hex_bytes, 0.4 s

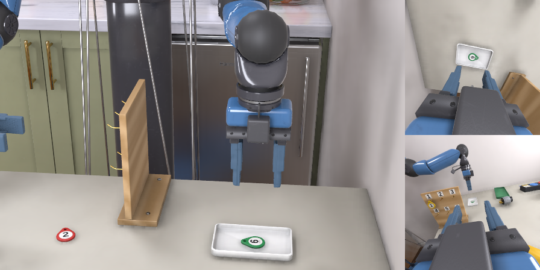R -304 398 870, 99 2 -14, -14 0 -99, 55. L 85 459 843, 1 100 0, -99 1 11, 52. Camera 590, 0 42 91, 100 0 0

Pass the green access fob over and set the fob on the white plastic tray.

done
